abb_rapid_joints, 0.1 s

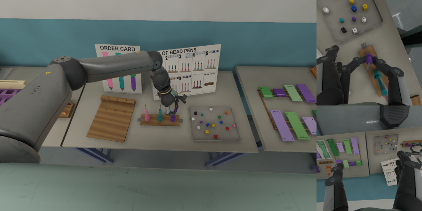R joints 3 141 -2 102 -77 50 17, 392 -502 536, 0 0 -100, 0 100 0, 126, tips 0 -75 145, 23 74 147, 0 74 147, -23 74 147. L joints 73 12 -94 77 -65 5 125, 482 -73 116, -20 -36 -91, -88 47 1, 7, tips 0 14 144, 23 -78 145, 0 -11 145, -23 -78 145. Torso joints 852. Base. Head 2 59. Camera 123 0 763, 52 2 -86, 4 -100 0
T_ROB_R: MoveAbsJ [2.5,141.0,-1.8,102.5,-77.0,49.8,16.6], vmax, fine, tool0;
T_ROB_R: g_MoveTo 126.1;
T_ROB_R: Set_thumb [0.0,-75.3,145.1];
T_ROB_R: Set_index [23.0,73.6,146.7];
T_ROB_R: Set_middle [0.0,73.6,146.7];
T_ROB_R: Set_ring [-23.0,73.6,146.7];
T_ROB_L: MoveAbsJ [72.8,12.2,-93.6,77.4,-65.3,5.0,125.4], vmax, fine, tool0;
T_ROB_L: g_MoveTo 7.0;
T_ROB_L: Set_thumb [0.0,13.6,143.6];
T_ROB_L: Set_index [23.0,-77.7,145.1];
T_ROB_L: Set_middle [0.0,-11.2,145.4];
T_ROB_L: Set_ring [-23.0,-78.1,145.3];
Set_torso [852.0];
Set_base [0.0,0.0,0.0];
Set_head [2.0,58.6];

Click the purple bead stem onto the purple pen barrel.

T_ROB_R: MoveAbsJ [2.3,141.1,-1.7,102.3,-76.9,49.9,16.5], vmax, fine, tool0;
T_ROB_L: MoveAbsJ [72.4,12.0,-93.9,76.9,-65.0,4.9,125.0], vmax, fine, tool0;
T_ROB_L: g_MoveTo 0.0;
T_ROB_L: Set_thumb [0.0,-7.7,132.5];
T_ROB_L: Set_index [23.0,-77.6,145.2];
T_ROB_L: Set_middle [0.0,21.3,125.6];
T_ROB_L: Set_ring [-23.0,-78.0,145.3];
Set_base [0.0,0.1,0.0];
